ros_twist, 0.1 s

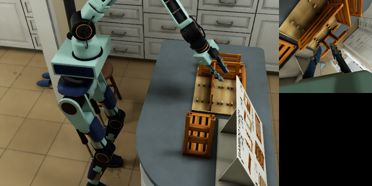R 674 -19 175, 55 15 -82, 35 85 39, 38. Base. Camera 577 -1245 1130, -17 72 -67, 98 20 -4

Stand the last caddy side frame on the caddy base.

twist: {linear: {x: 0.081, y: 0.147, z: -0.067}, angular: {x: -0.93, y: -0.01, z: 0.78}}
gripper: {position: 0.038}
cmd_vel: {linear: {x: 0.000, y: 0.000}, angular: {z: 0.00}}
